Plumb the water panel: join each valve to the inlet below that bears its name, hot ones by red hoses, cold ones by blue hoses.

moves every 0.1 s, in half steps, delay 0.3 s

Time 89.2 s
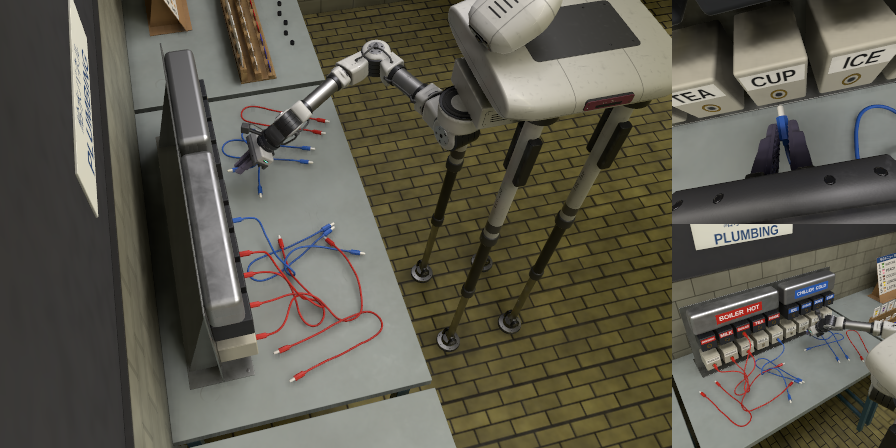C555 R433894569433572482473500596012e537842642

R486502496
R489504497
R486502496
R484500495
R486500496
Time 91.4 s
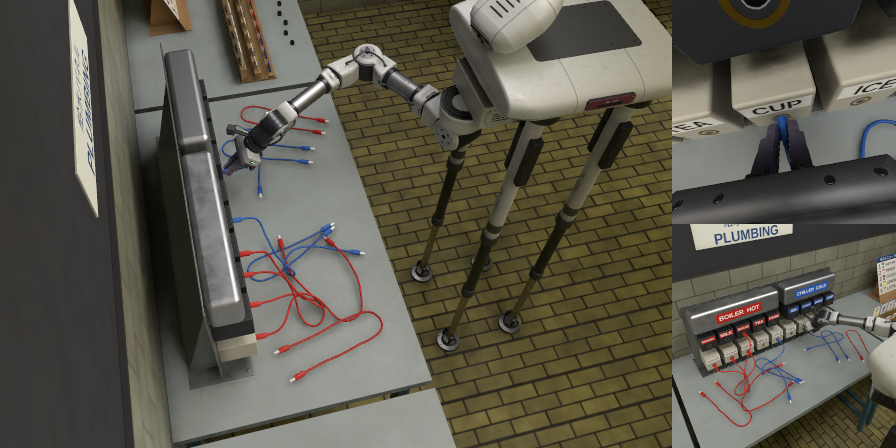C555 R425894567437576483474500597013e530841635

hold
hold
hold
R500506500
R504506501
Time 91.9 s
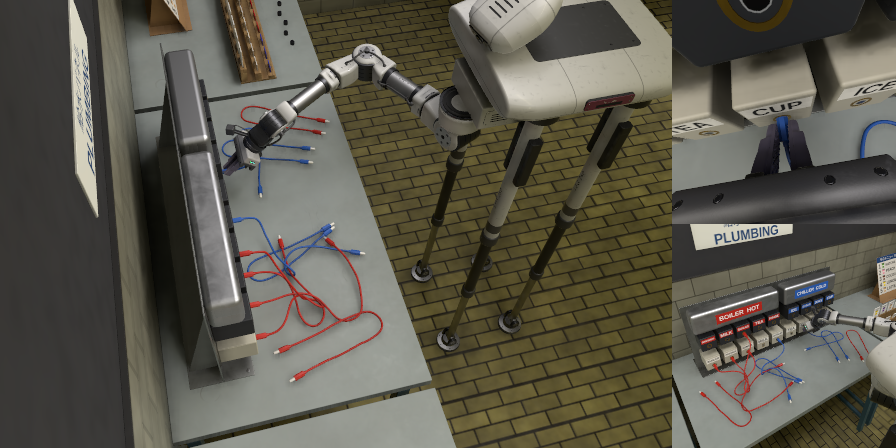C555 R425894567437576483474500597012e530841636

hold
hold
hold
R500500500500500500500
hold
hold
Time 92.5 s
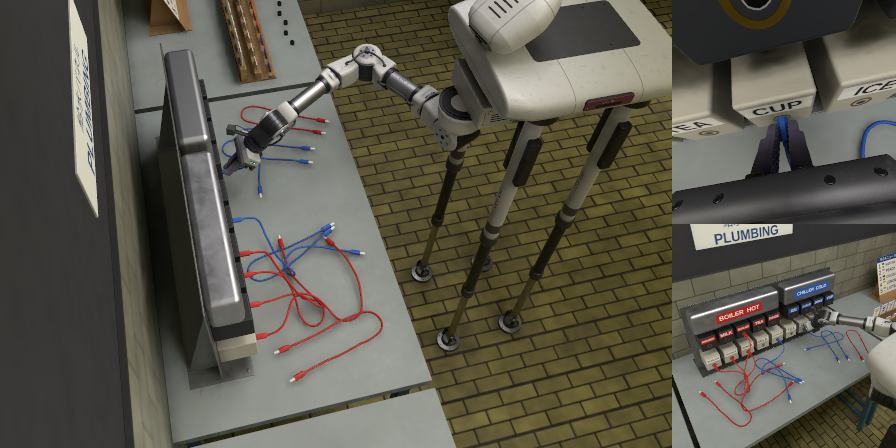C555 R425894567436575483474500597012e531842636

hold
R500500500500500500518
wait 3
R503498501
R516488505499498498500
R533472510499496498500
R540464514499484498500
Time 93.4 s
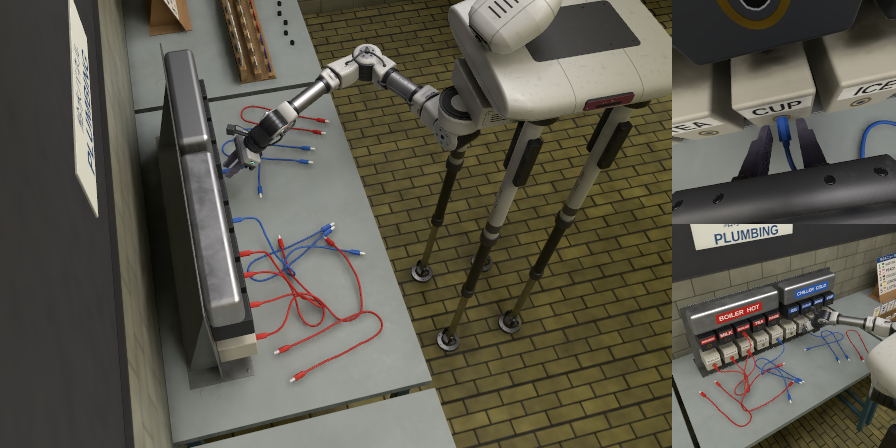C555 R425894567436575483474500597030e531841636

R540468512499468498500
R539474515501452497500
R540478514502442499500
R543480515500436500500
R546484518499432498500e528546520
